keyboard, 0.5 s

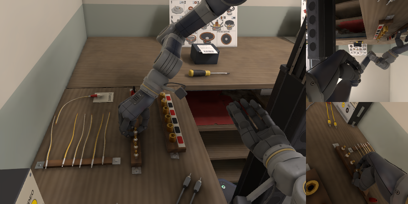R -46 476 527, -6 100 -4, -81 -7 -58, 3, tips 17 31 107, 19 55 109, 7 43 74, -10 40 66, -22 39 59. L 194 300 428, -46 -46 76, -39 -66 -64, 0, tips 15 -42 123, 21 -51 125, 4 -49 124, -12 -51 122, -27 -53 109. Base. Camera 493, 2 56 83, 100 -3 0

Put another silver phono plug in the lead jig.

R> d19 r35 w17 x3 thumb 1 7 -3 index 1 -2 -3 middle 0 0 -5 ring 0 0 -5 little 1 0 -4
